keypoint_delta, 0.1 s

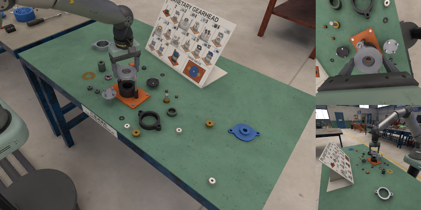R -110 568 754, 0 100 0, -87 0 -49, 81. Base. Camera 1509, 2 71 71, 100 -3 0

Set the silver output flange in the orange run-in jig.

R500525500488500493512500507 B500500500
